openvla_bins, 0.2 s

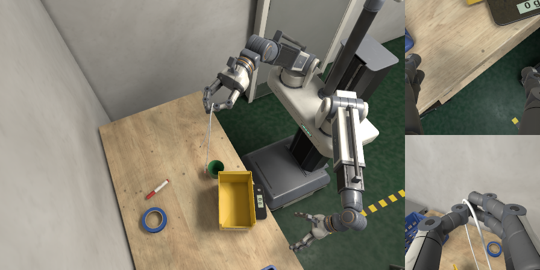R 22 -75 744, -60 76 -25, -79 -50 36, 0, tips 0 -3 144, 12 3 146, -12 4 145. L 386 397 1109, -58 41 71, 29 -70 65, 126, tips 0 76 145, 12 -74 147, -12 -74 146. Camera 1261, -5 -53 -85

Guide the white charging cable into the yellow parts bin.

149 145 116 128 123 120 0 128 128 128 128 128 128 128 128 128 128 128 128 128 128 128 255 128 128 128 128 128 128 128 128 128
